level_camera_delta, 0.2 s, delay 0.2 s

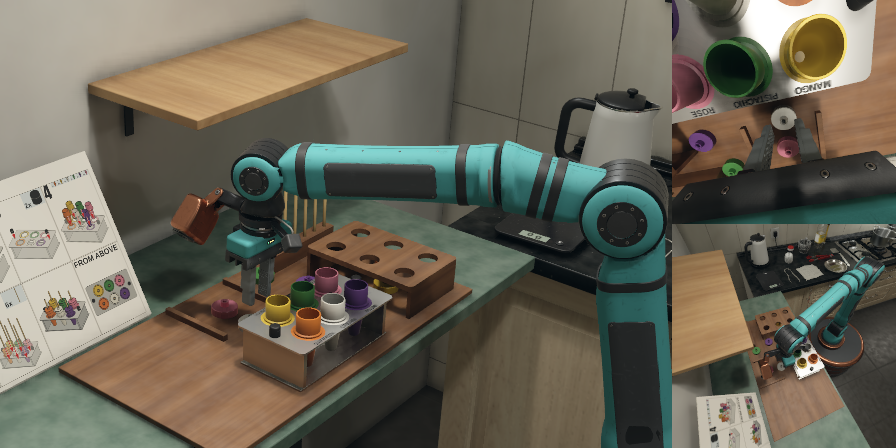R -93 911 1618, -4 100 3, -61 0 -80, 30. Camera 1885, 2 43 90, 100 -4 0

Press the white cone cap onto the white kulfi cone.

R492514507497500496500
